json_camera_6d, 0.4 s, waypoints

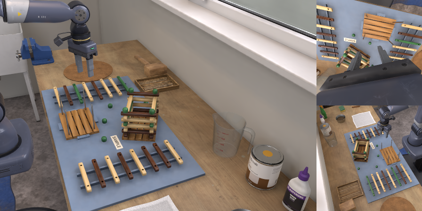R -280 -131 1174, -1 85 53, -78 -34 53, 51. Base. Camera 794, 2 -85 -53
{"arm": {"position": [-0.280, -0.131, 1.174], "rotation": [-0.627, 0.405, -0.666, -0.779, -0.338, 0.528], "gripper": 0.051}, "base": [0.000, 0.000, 0.000]}

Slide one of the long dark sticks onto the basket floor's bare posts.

{"arm": {"position": [-0.351, -0.155, 1.277], "rotation": [-0.242, 0.513, -0.823, -0.970, -0.147, 0.193], "gripper": 0.040}, "base": [0.000, 0.000, 0.000]}
